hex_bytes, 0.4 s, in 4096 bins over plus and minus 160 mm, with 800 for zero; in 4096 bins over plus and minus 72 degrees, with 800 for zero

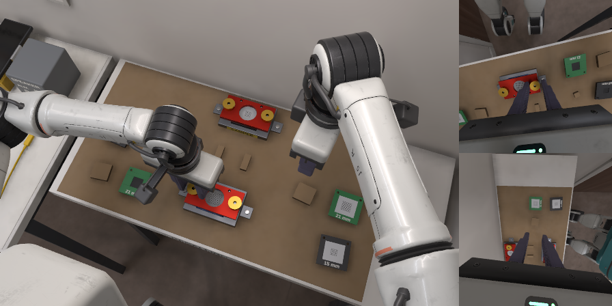R 109 648 258, 0 100 -1, -46 -1 -89, 35. L -102 798 257, 0 100 0, -91 0 41, 33. Camera 844, -4 92 38, 100 4 0

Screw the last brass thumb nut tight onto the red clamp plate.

800800800800800800BA67FF80080080180728BBE2
